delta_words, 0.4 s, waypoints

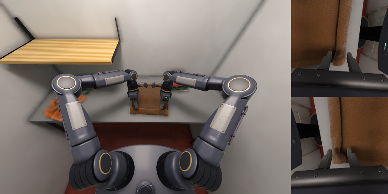R 114 599 390, -16 94 -32, 4 33 94, 40. L -64 598 397, 13 94 -33, -5 -33 -94, 40. Base. Head 0 52. Camera 1468, 0 79 61, 100 0 0

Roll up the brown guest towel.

R up 2 near 8 tipaway 12 L left 1 up 2 near 8 tipaway 13 tipright 1 B500500500 E501499
